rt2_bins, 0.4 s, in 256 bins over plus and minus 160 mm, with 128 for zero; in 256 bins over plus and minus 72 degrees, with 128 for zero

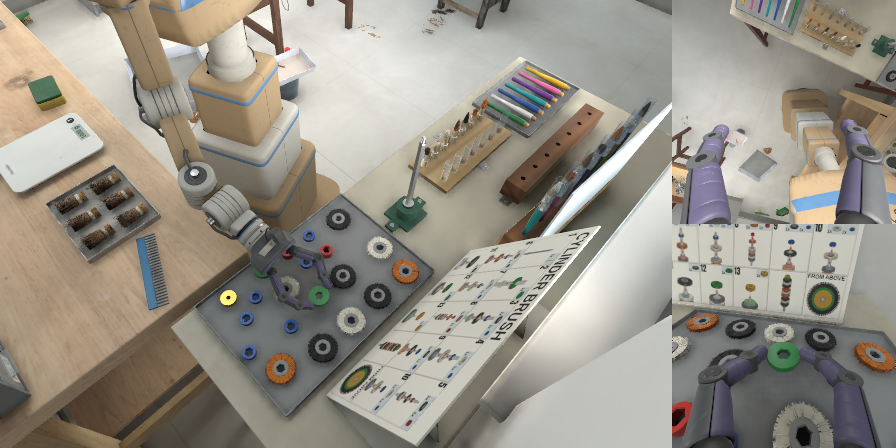R 464 -512 44, 89 -26 -37, -28 -96 0, 35, tips 0 -27 146, 0 25 147. L 421 213 479, 0 0 -100, 0 -100 0, 126, tips 0 75 146, 0 -74 147. Base. Camera 622 -822 804, -20 51 -83, 93 37 1

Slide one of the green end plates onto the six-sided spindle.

0 145 175 176 128 128 137 214 128 130 128 128 124 127 128 128 128 128 128 128 0 128 128 128 128 128 128 128 128 128
